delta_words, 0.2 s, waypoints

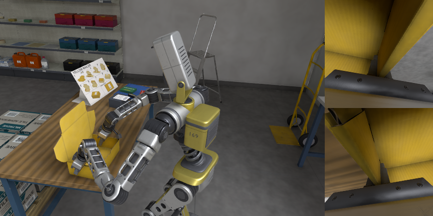R -346 887 1184, -41 91 12, -25 1 -97, 9. L -417 892 943, -42 90 13, -26 2 -97, 9. Base. Camera 1723, 1 48 88, 100 -3 0

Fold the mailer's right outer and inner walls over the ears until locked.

R left 3 down 3 away 2 tipnear 1 cw 1 close 1 L left 1 down 5 near 1 tipnear 1 close 2 B500500500
